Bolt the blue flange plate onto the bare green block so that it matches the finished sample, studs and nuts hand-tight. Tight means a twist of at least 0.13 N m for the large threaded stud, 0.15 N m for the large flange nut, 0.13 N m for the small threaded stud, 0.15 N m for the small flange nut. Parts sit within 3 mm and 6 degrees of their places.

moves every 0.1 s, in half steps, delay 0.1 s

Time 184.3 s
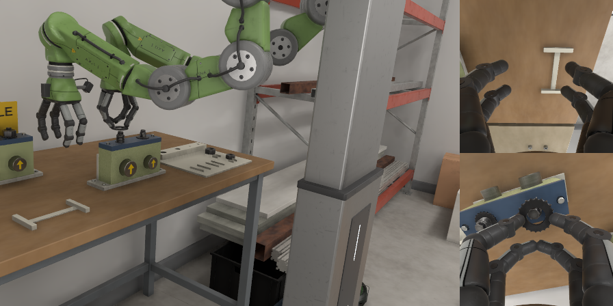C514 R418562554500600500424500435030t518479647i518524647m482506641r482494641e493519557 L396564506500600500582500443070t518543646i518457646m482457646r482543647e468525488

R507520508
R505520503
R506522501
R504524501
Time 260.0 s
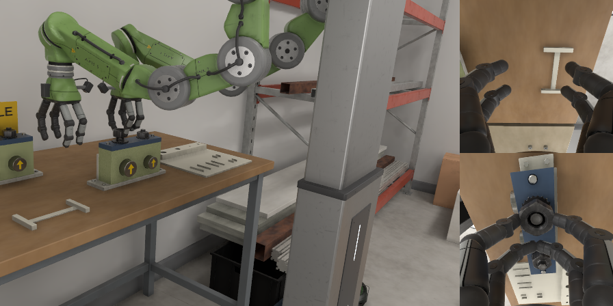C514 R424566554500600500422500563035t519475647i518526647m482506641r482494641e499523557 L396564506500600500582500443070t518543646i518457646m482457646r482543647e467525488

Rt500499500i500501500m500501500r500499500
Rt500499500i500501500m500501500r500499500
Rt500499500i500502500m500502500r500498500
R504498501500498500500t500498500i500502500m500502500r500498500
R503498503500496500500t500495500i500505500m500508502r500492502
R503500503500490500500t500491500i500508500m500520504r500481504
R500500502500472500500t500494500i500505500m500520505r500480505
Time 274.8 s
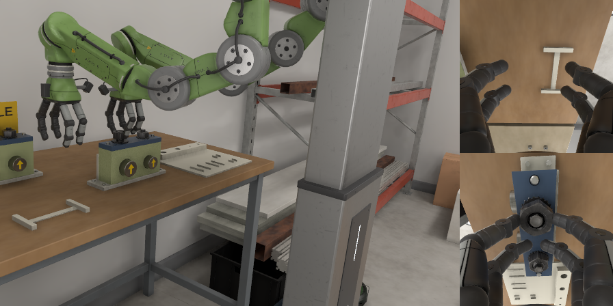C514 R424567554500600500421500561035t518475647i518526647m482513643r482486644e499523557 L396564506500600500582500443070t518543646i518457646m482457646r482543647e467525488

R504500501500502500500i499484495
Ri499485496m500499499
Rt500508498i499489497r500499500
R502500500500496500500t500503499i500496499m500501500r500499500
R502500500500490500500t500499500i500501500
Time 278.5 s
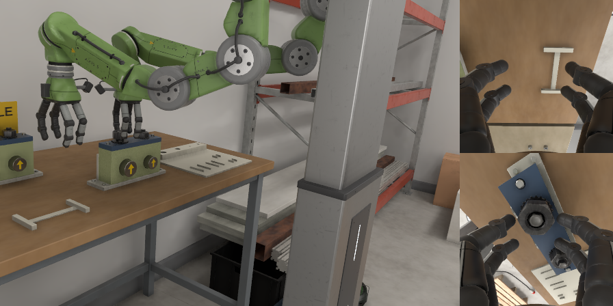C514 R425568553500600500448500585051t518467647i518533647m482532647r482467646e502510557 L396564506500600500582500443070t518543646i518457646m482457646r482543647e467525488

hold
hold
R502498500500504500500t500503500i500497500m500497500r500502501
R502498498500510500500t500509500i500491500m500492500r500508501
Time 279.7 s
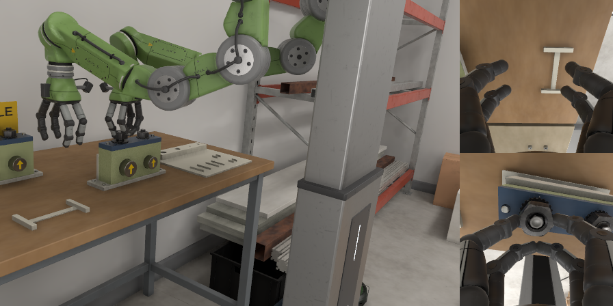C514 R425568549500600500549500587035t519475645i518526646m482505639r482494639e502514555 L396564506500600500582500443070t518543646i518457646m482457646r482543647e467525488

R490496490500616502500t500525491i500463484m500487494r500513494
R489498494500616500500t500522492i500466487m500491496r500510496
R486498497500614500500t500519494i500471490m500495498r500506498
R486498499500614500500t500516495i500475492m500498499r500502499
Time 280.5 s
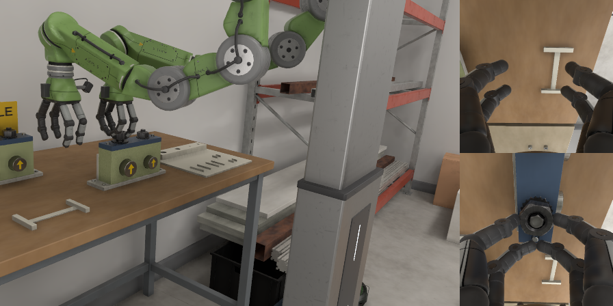C514 R418568547500600500581500441037t519474647i518527646m482507641r482492641e496515554 L396564506500600500582500443070t518543646i518457646m482457646r482543647e467525488

R495498515500614500500r500498501
R499498516500614500500t500513496i501481495m500500501r500499500
R503498517500614500500t500515496i501479494m500497499r500502499
R504498517500616500500i501478493r500503498
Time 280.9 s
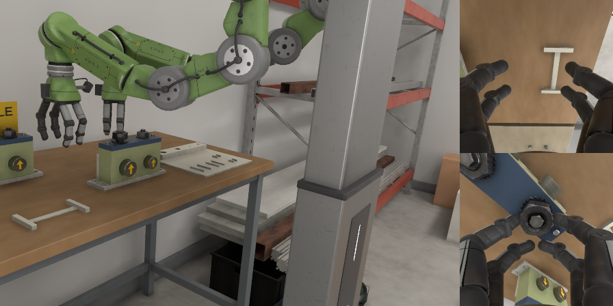C514 R417568551500600500510500400037t519474647i518527646m482509642r482490642e494515555 L396564506500600500582500443070t518543646i518457646m482457646r482543647e467525488

R509498516500614500500i501479493r500503499
R511498515500614500500i501480494m500500499r500501500
R516498514500616500500t500514496i501481495m500501501r500499501
R518498512500616500500t500513496i501482495m500502501r500498501
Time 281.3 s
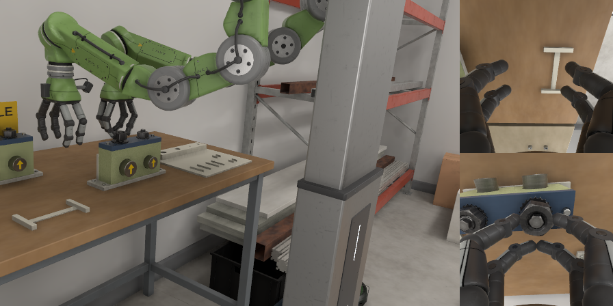C514 R418568554500600500432500427037t519474647i518527646m482507641r482492641e494517557 L396564506500600500582500443070t518543646i518457646m482457646r482543647e467525488

R519498508500614500500t500512496i501483495m500503501r500497501
R520500504500614500500t500511497i501484496m500503501r500497501
R520498500500616500500i501484496m500503501r500497501
R519498498500610500500t499512496i501483495m500501500r500499500
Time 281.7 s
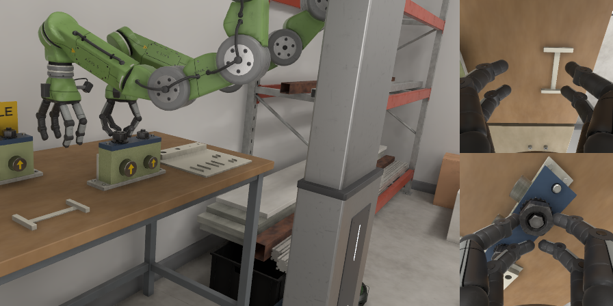C514 R421568555500600500400500503037t519474647i518527647m482510642r482489642e497520558 L396564506500600500582500443070t518543646i518457646m482457646r482543647e467525488

R517500496500594500500t499513496i502481494m500498499r500501499
R513498497500574500500t500514496i502480494m500497499r500503499
R509498498500542500500t500515495i502478493m500496498r500504498
R504498499500516500500i502478493r500504499
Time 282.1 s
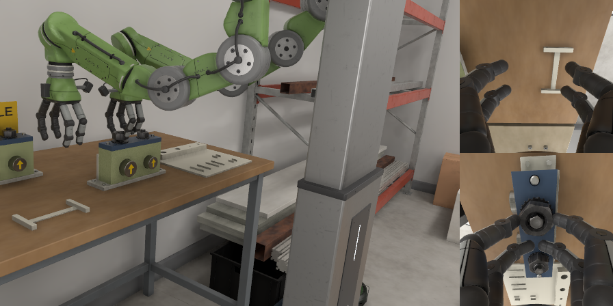C514 R424568554500600500421500561037t518474647i518527647m482509642r482490642e499523557 L396564506500600500582500443070t518543646i518457646m482457646r482543647e467525488

Ri502479494m500499500r500501500
Rt500514496i502480494
R502498500500498500500t500510497i501485496
R502498500500496500500t500503499i500495499
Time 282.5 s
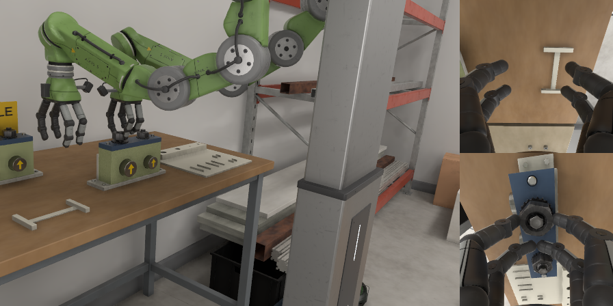C514 R424568554500600500423500564037t518474647i518527647m482508641r482492641e499523557 L396564506500600500582500443070t518543646i518457646m482457646r482543647e467525488

R502498502500490500500t500499500i500501500m500500499
R501500504500472500500t500499500m500501500r500499500
R497500505500452500500t500499500i500502500m500503500r500498500
R493498505500424500500t500498500i500503500m500503500r500497500
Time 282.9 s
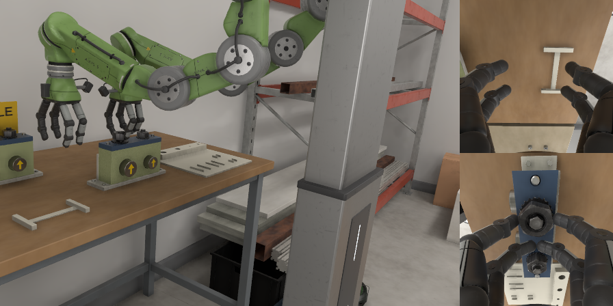C514 R423568555500600500414500552040t518472647i518528647m482508641r482492641e499523557 L396564506500600500582500443070t518543646i518457646m482457646r482543647e467525488

R489498504500400500500t500495500i500506500m500509502r500491502
R487498501500388500500t500494500i500506500m500518504r500482504
R486498499500384500500t500497500i500503500m500519504r500482504
R487496495500384502500m500514503r500486503
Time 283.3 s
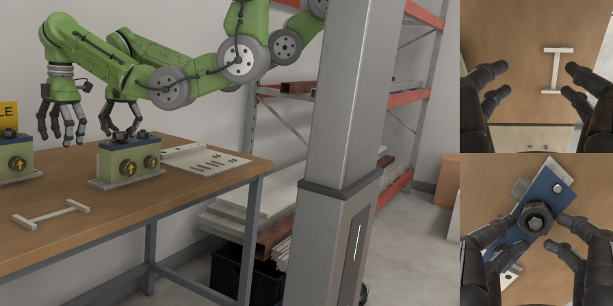C514 R420568555500600500402500481051t518467647i518533647m482521644r482479644e497520557 L396564506500600500582500443070t518543646i518457646m482457646r482543647e467525488

R490498492500384502500m500508502r500492502
R492498488500386500500m500504501r500495501
R495498487500386500500
R497498485500386500500
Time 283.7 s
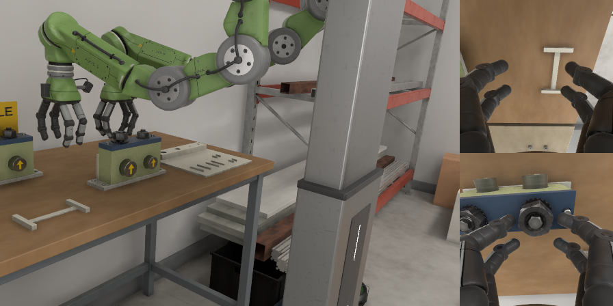C514 R417568553500600500449500414051t518467647i518534647m482532646r482468647e494517557 L396564506500600500582500443070t518543646i518457646m482457646r482543647e467525488

R499498484500386500500m500501500
R504498482500386500500
R508498483500386502500
R513498486500386502500
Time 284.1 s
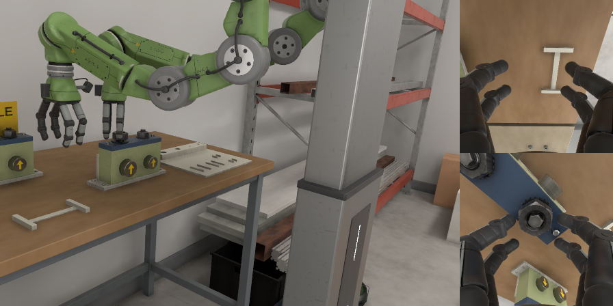C514 R417568549500600500530500405051t518467647i518534647m482532646r482467647e493515555 L396564506500600500582500443070t518543646i518457646m482457646r482543647e467525488

R515498487500386500500
R517498489500386500500
R518498494500386500500
R521498498500386500500
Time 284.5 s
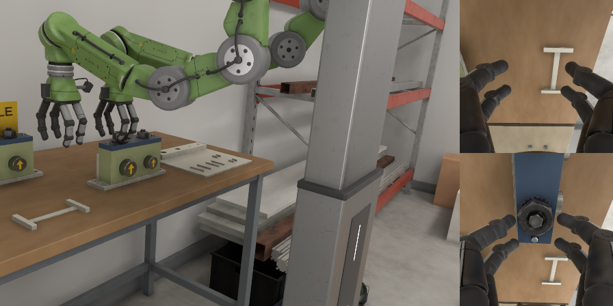C514 R419568547500600500591500459051t518467647i518534647m482533646r482467647e496515554 L396564506500600500582500443070t518543646i518457646m482457646r482543647e467525488

R520498500502384500500
R522500503500386500500
R519500506500386500500
R518498510500386500500
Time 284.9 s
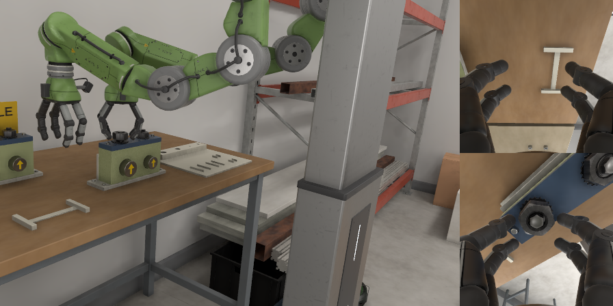C514 R423568547500600500591500541051t518467647i518534647m482533646r482467647e499515554 L396564506500600500582500443070t518543646i518457646m482457646r482543647e467525488

R516498514500384500500
R511498517500386500500
R508498518500386500500
R506498518500384500500
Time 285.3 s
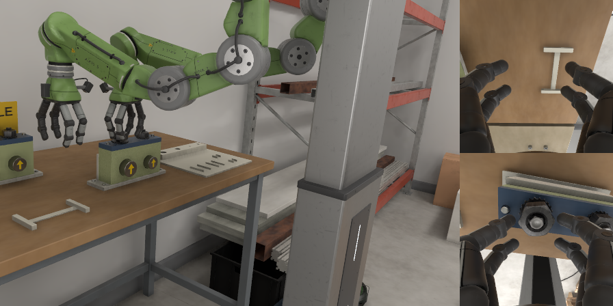C514 R425568550500600500530500595051t518467647i518534647m482533646r482467647e502514555 L396564506500600500582500443070t518543646i518457646m482457646r482543647e467525488

R503498517500388500500
R501500515500404500500
R500498510500426500500
R501498506500458500500
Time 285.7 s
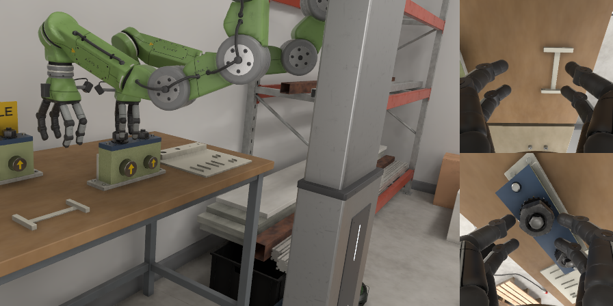C514 R425568553500600500456500590051t518467647i518534647m482533646r482467647e502511557 L396564506500600500582500443070t518543646i518457646m482457646r482543647e467525488

hold
hold
hold
R504498499500504502500t501506500i500494500m500495500r500506500
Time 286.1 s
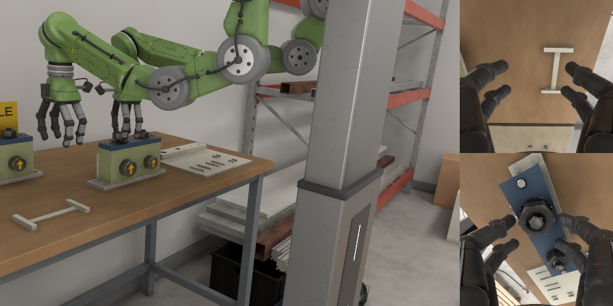C514 R425568553500600500446500584051t518467647i518534647m482533646r482467647e502510557 L396564506500600500582500443070t518543646i518457646m482457646r482543647e467525488

R502498498500510502500t501511500i500489500m500490500r500511500
R505498497500526500500t500507498i500490498m500490498r500510498
R506498493500548500500t500515495i500477493m500478493r500522493
R504500489500576500500t500524490i500464484m500468485r500532485
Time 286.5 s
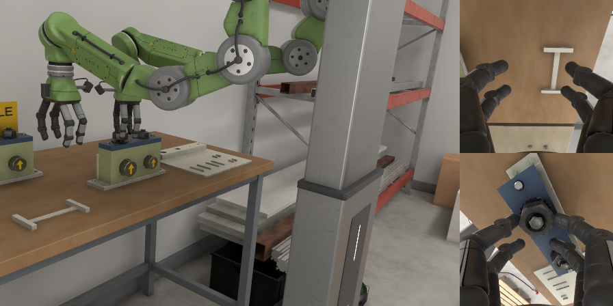C514 R425568553500600500458500591038t518474646i518528647m482523645r482478646e502511557 L396564506500600500582500443070t518543646i518457646m482457646r482543647e467525488

R505498485500600500500t500526489i500463483m500470485r500530485
R503498484500612500500t500530488i500461482m500480491r500520490
R499498484500616500500t500527490i500464485m500486495r500514494
R495498485500616500500t500525491i500466486m500488496r500512495
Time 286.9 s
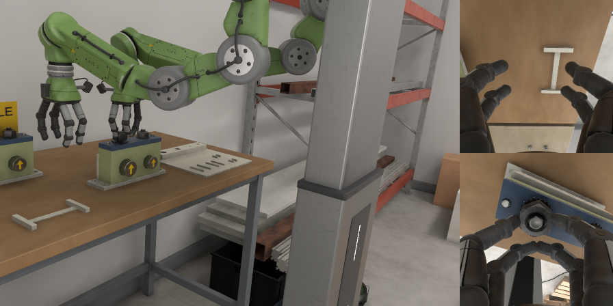C514 R425569550500600500530500596034t518476646i518525646m482505639r482495639e502514556 L396564506500600500582500443070t518543646i518457646m482457646r482543647e467525488

R493498486500614502500t500521492i500469488m500492496r500509496
R490498490500614502500t500517495i500473491m500496499r500505499
R489498494500616500500t500514496i500478493m500500501r500501500
R486498497500616500500t500512497i500481495m500503501r500498501
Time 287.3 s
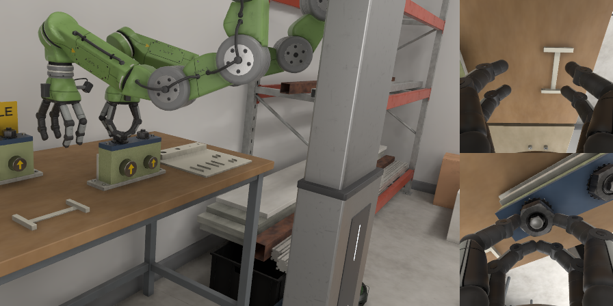C514 R423568547500600500591500541035t518476646i518526646m482506641r482494641e500515554 L396564506500600500582500443070t518543646i518457646m482457646r482543647e467525488

R486498499500616500500t500510497i500485496m500505501r500495501
R487498503500614502500t500508498i500488497m500507502r500493502
R489500506500614502500t500507498i500489497m500507502r500493502
R490498510500614500500t500508498i500488497m500504501r500496501
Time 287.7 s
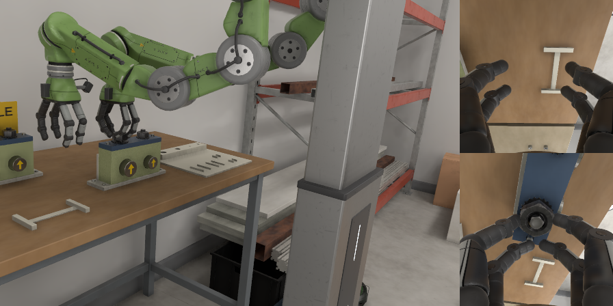C514 R419569547500600500591500459036t518475647i518526647m482512643r482488643e496515554 L396564506500600500582500443070t518543646i518457646m482457646r482543647e467525488

R491498512500616500500t500511497i500484496m500498499r500502499
R495500515500616502500t500514495i500480494m500493497r500507497
R499500516500614502500t501515495i499479493m500491497r500509497
R501498516500614500500m500494498r500506498
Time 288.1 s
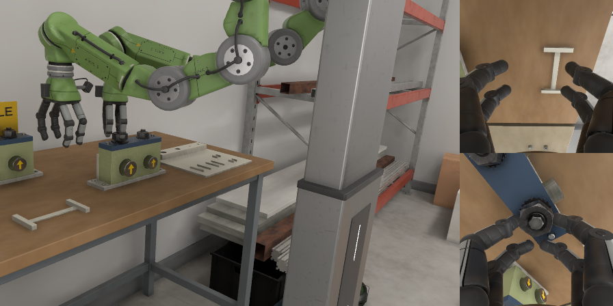C514 R417569550500600500530500405035t518475646i518526646m482510642r482490642e494515555 L396564506500600500582500443070t518543646i518457646m482457646r482543647e467525488

R504498517500614500500t500514496i499480494m500498500r500502500
R509498516500614500500t500512496i499482495m500502501r500498501
R511498517500614502500t500511497i499484496m500503502r500497502
R514500513500614502500t500510497i499486496m500504501r500496501
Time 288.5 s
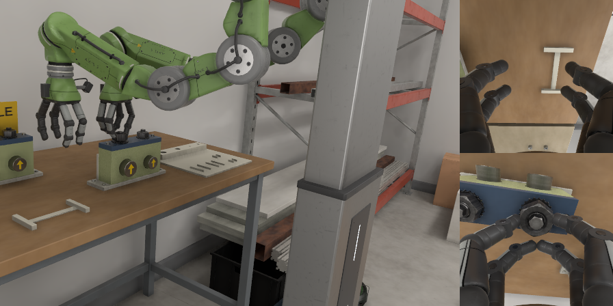C514 R417569553500600500449500414035t518475646i518526646m482508642r482492642e494516556 L396564506500600500582500443070t518543646i518457646m482457646r482543647e467525488

R518498512500616500500i499486496m500504501r500496501
R519500508498614500500t500509498i499487497m500504501r500496501
R520500504498616500500i499486497m500501501r500499501
R520498502500614500500t500512496i499483495m500498499r500502499
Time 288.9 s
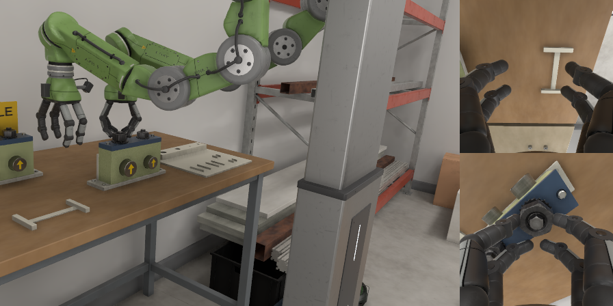C514 R420569555500600500402500481036t518475647i518526647m482512643r482488643e496520557 L396564506500600500582500443070t518543646i518457646m482457646r482543647e467525488

R519500498500610500500i499482495m500496499r500504499
R517500496500596500500t500512497i499484495m500498499r500502499
R513498497500574500500t500511497i499485496
R509498498500542500500t500510497i499485496m500502501r500498501
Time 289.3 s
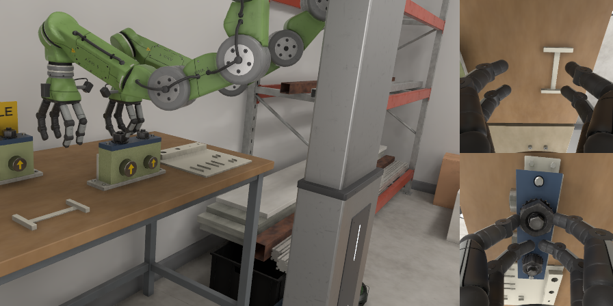C514 R423569554500600500415500553035t518475647i518526647m482510642r482490642e499523557 L396564506500600500582500443070t518543646i518457646m482457646r482543647e467525488

Rt501509497i499487496m500503501r500497501
R502498500500502500500t501508498i499488497m500504502r500496502
Ri499488497r500497501
Rt500507498i499491498m500501500r500499500
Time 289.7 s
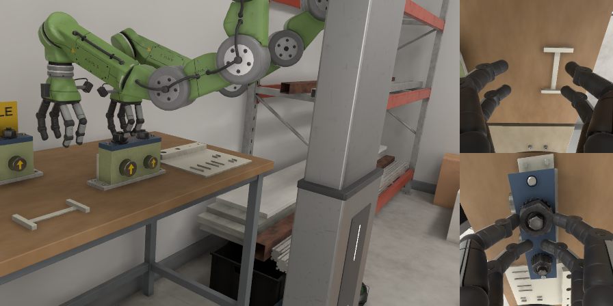C514 R424569554500600500423500563036t519475647i518526647m482513644r482487644e499524557 L396564506500600500582500443070t518543646i518457646m482457646r482543647e467525488

R504500501500496500500t500502499i500497499m500499499r500501499
R503500503500490500500t499500500i500501500
R501500504500474500500t500499500i500501500m500501500r500499500
R497498503500452500500t500498500i500501500m500502500r500498500
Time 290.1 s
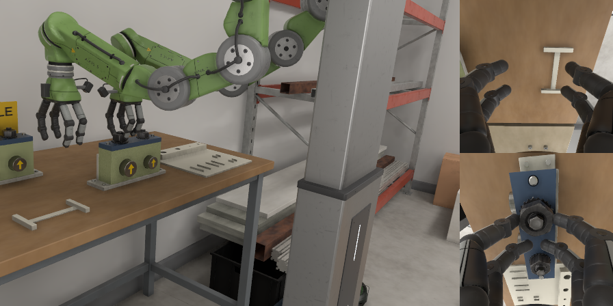C514 R424569554500600500419500559038t518473647i518528647m482513643r482487643e499523557 L396564506500600500582500443070t518543646i518457646m482457646r482543647e467525488

R491498504500422500500t500498500i500502500m500503500r500497500
R487498503500398500500t500495500i500505500m500508501r500492501
R487498501500388500500t500492499i500508499m500515502r500485502
R488498499502386502500t500492500i500506500m500515503r500485503
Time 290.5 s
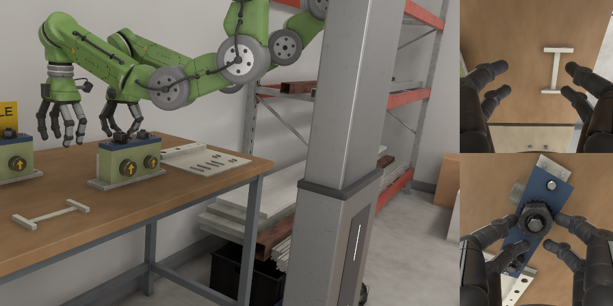C514 R421569555500600500400500502047t519469647i518532647m482518644r482482644e497521558 L396564506500600500582500443070t518543646i518457646m482457646r482543647e467525488

R487498495500386502500t500497500i500501500m500511502r500489502
R490498492500386500500t500502500i500498500m500506501r500494501
R492496488500386500500t500504500
R495498487502386502500i500498500
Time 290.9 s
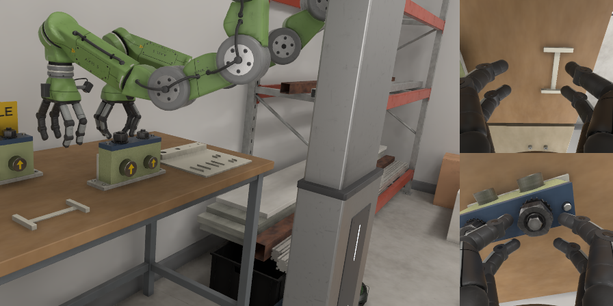C514 R418569554500600500432500427054t519465647i518534647m482531646r482469646e495518557 L396564506500600500582500443070t518543646i518457646m482457646r482543647e467525488

R497498485500386502500m500501500r500499500
R501498484500386500500
R505498485500386500500
R507500485500384500500
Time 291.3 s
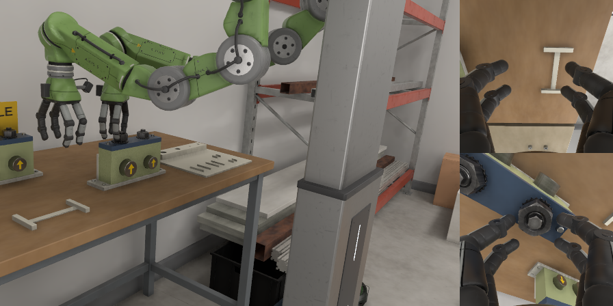C514 R417569550500600500510500400050t519467647i518533647m482532646r482468646e494516556 L396564506500600500582500443070t518543646i518457646m482457646r482543647e467525488

R511498486500384502500
R515498487500386502500
R517498489500386500500
R518498492500386500500
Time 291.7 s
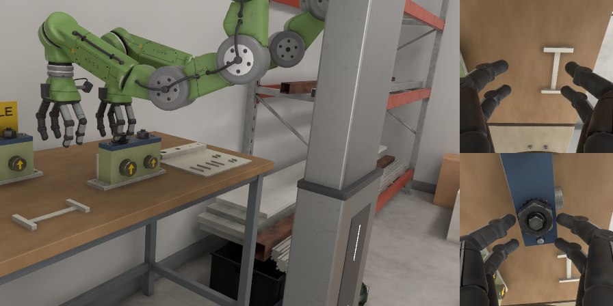C514 R419569547499600499581500441050t519467647i518533647m482532646r482468646e496516554 L396564506500600500582500443070t518543646i518457646m482457646r482543647e467525488

R519498496500386500500
R520500500500386500500
R520498504500386500500
R519498508500384500500
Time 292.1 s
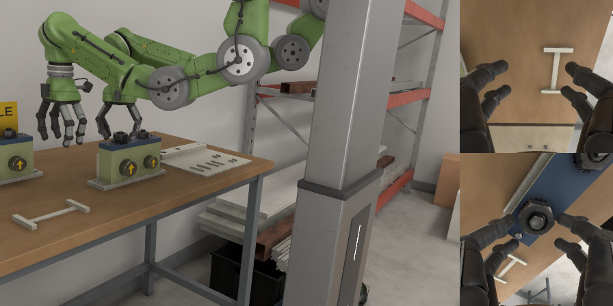C514 R422569547500600499598500521050t519467647i518533647m482532646r482468646e498516554 L396564506500600500582500443070t518543646i518457646m482457646r482543647e467525488

R518498510500384500500
R516498514500386500500
R511498515500386500500
R509498516500384500500
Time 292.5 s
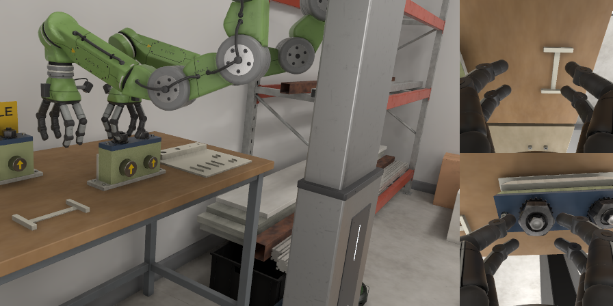C514 R425569549501600499549500587050t519467647i518533647m482532646r482468646e501515555 L396564506500600500582500443070t518543646i518457646m482457646r482543647e467525488

R504500517500384500500
R503500517500390500500
R501498515500404500500
R500498510500426500500
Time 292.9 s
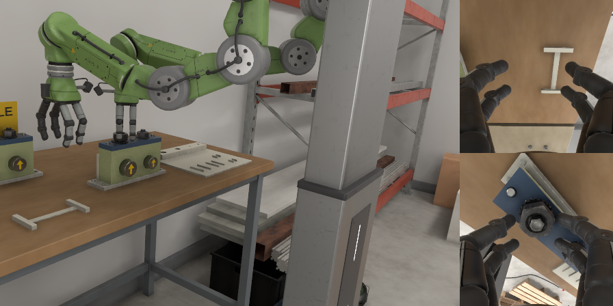C514 R425569552501600500470500595050t519467647i518533647m482532646r482468646e502512556 L396564506500600500582500443070t518543646i518457646m482457646r482543647e467525488

R501498506500458500500
hold
hold
hold
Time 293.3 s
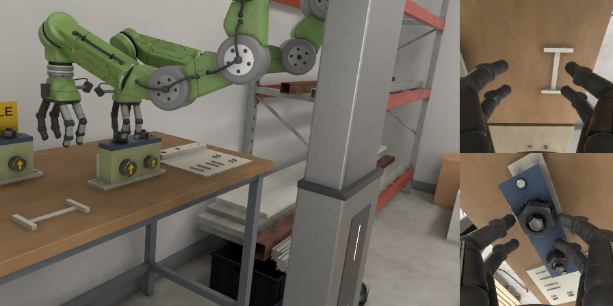C514 R425569553501600500446500584050t519467647i518533647m482532646r482468646e501510557 L396564506500600500582500443070t518543646i518457646m482457646r482543647e467525488

R502498500502504500500t500506500i500494500m500495500r500505500
R502498498500510500500t500511500i500489500m500490500r500510500
R505498495500526500500t500507498i500490498m500490498r500510498
R506498493500548500500t500515495i500478493m500478493r500521493
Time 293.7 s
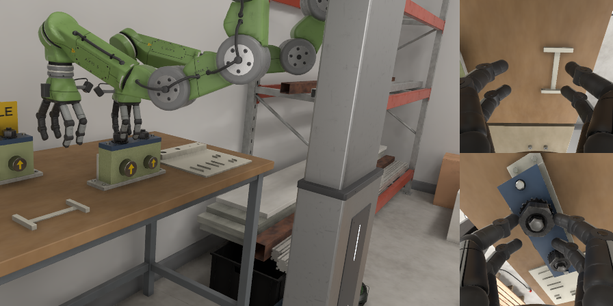C514 R425569553501600501451500587040t519472647i518528647m482526646r482474646e501510557 L396564506500600500582500443070t518543646i518457646m482457646r482543647e467525488

R506498489500578500500t500524490i500465484m500469486r500531486
R505496487500602502500t500526489i500462482m500471486r500529486
R503496484500612502500t500530488i500459480m500480490r500521490
R499496484500614502500i500460481m500484493r500516493
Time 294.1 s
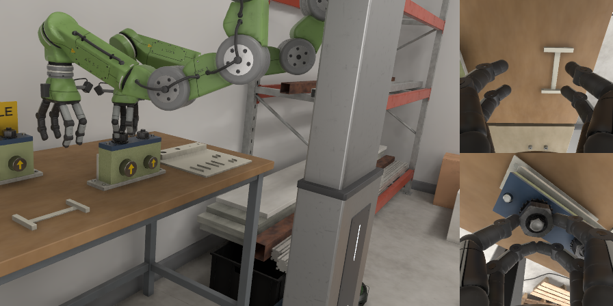C514 R425569551501600500509500600036t519474646i518526646m482505638r482495638e502513556 L396564506500600500582500443070t518543646i518457646m482457646r482543647e467525488

R495496485500614500500t500528490i500461483m500486494r500514494
R493496486500614500500t500525491i500464485m500488495r500512495
R492496490500616502500t500522492i500466487m500491496r500509496
R490498492500616502500t500519494i500470489m500494498r500505498
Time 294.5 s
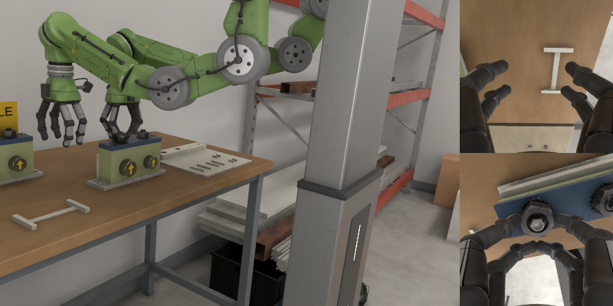C514 R423569547501600499580500560036t519475646i518527646m482506640r482495640e500515555 L396564506500600500582500443070t518543646i518457646m482457646r482543647e467525488

R489498496500614500500t500516495i500474491m500498499r500502499
R488498497500616500500t500515496i500477493m500501500r500499500
R487498503500614502500t499514496i500480494m500502501r500498501
R489498506500614502500t499513496i500482495m500503501r500497501
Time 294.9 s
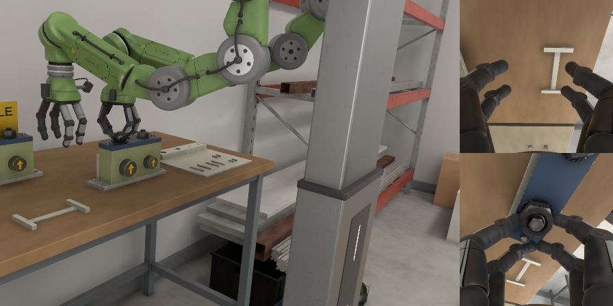C514 R420569547500600499598500479037t519474647i518526646m482507641r482493641e497516554 L396564506500600500582500443070t518543646i518457646m482457646r482543647e467525488

R490498510500614500500t500512496i500483495m500503501r500497501
R491498512500616500500i500484495m500503501r500497501
R495498515500616500500t500512497
R497498516500614500500t500514496i500481494m500499500r500501500
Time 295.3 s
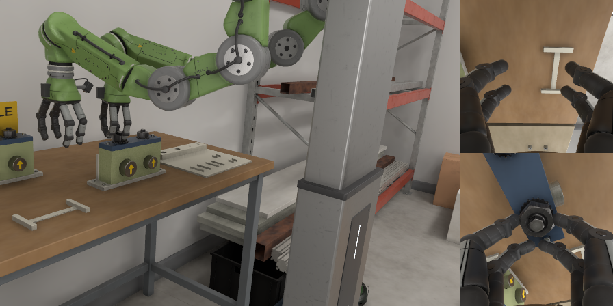C514 R417569549499600499549500413037t519474647i518527647m482510642r482490642e495516555 L396564506500600500582500443070t518543646i518457646m482457646r482543647e467525488

R501498516500614502500t500515496i500478494m500496499r500504499
R504498517500614502500i500478493
R508498518500616500500i500479493m500498499r500502499
R511498517500614500500t500513496i500481494m500502500r500498500
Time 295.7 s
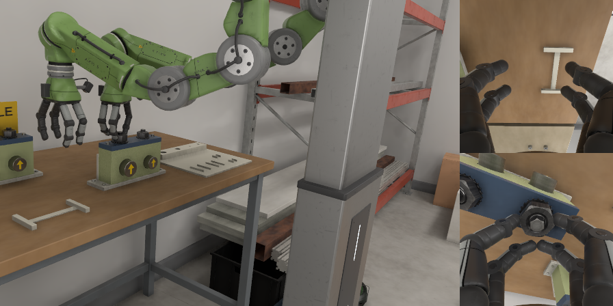C514 R417570552498600500468500405037t519474647i518527647m482508642r482493642e495517556 L396564506500600500582500443070t518543646i518457646m482457646r482543647e467525488

R514498513500616500500t500511497i500484496m500504502r500496502
R514498511500614500500t500510497i500485496m500505502r500495502
R516498510500614500500
R519498506500616500500t500510497i500486496r500497500
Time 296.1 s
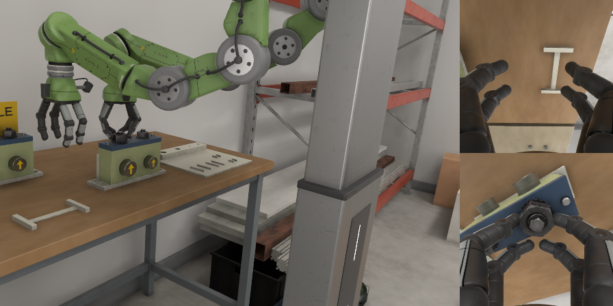C514 R419570555499600502408500461037t519474647i518527647m482511643r482489643e496519557 L396564506500600500582500443070t518543646i518457646m482457646r482543647e467525488

R520498502500616500500i500485496r500499500
R519498498500610502500t500513496i500482495m500498499r500503499
R515498495500596502500t500514496i500480494m500495498r500505499
R513498497500576500500t500515495i500480493r500506498
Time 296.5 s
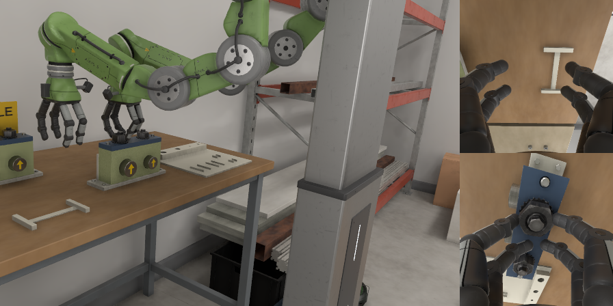C514 R423570555500600502409499540037t519474647i518526647m482512643r482488643e498522557 L396564506500600500582500443070t518543646i518457646m482457646r482543647e467525488

R509498498500542500500r500503499
R504498499500514500500t499514496i500482494m500501500r500499500
Rt499513497i500483495m500502501r500497501
Rt500512497i500484495m500503501r500497501
